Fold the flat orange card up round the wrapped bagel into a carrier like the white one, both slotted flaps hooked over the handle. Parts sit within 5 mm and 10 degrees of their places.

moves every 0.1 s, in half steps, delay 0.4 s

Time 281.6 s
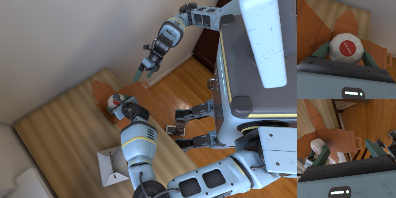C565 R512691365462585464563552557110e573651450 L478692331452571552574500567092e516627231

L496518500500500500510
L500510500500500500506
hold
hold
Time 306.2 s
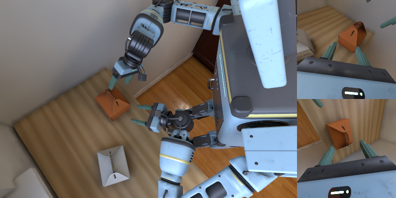C565 R484658336463590476433456440080e529626420 L502672309418548530535500594060e533650217

hold
hold
hold
hold
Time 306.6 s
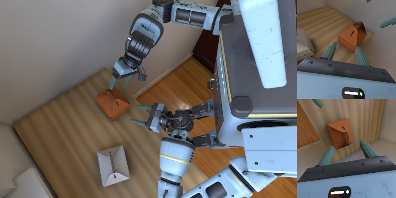C565 R484658336463590476433456440080e529626420 L502672310418548530535500594060e533650217

done
